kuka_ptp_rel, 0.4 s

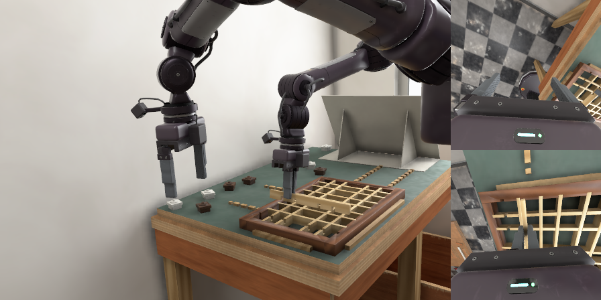R joints 88 15 -104 86 -66 2 -19, 480 17 100, 0 17 -99, -1 -99 -17, 7. L joints 136 57 -142 99 -74 21 143, 477 374 236, 0 0 -100, 31 -95 0, 110. Torso joints 766. Base. Camera -97 867 462, 67 -71 -22, -74 -67 -8

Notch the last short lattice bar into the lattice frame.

R: PTP_REL {A1 -2.68, A2 -9.34, A3 -0.16, A4 -9.03, A5 1.49, A6 -0.38, A7 0.47}
R: GRIP(0.0)
L: PTP_REL {A1 0.00, A2 -0.11, A3 0.10, A4 0.15, A5 -0.04, A6 -0.02, A7 0.24}
